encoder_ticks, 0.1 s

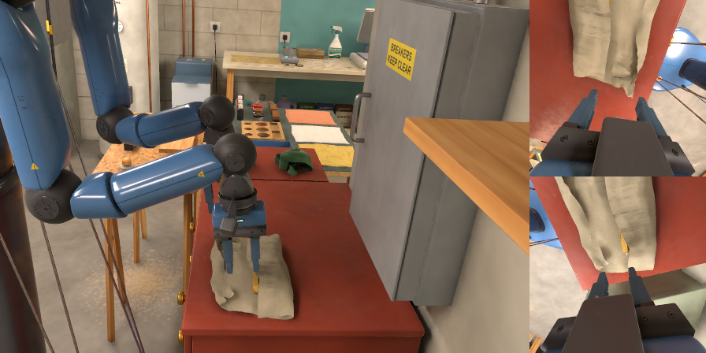R joints -1 0 113 0 -107 -90, 445 -210 1010, 10 0 -99, 99 1 10, 38. L joints -33 3 110 -5 -107 -58, 413 16 1019, 14 0 -99, -99 0 -14, 70. Torso joints 844. Base. Camera 417 -979 1530, 7 91 -40, 100 -5 6
2037,2044,3333,2046,835,1030,38,1667,2084,3303,1995,831,1387,70,844,0,0,2048

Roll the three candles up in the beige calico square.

2018,2099,3255,2048,835,1050,23,1667,2084,3303,1995,832,1387,70,844,0,0,2048
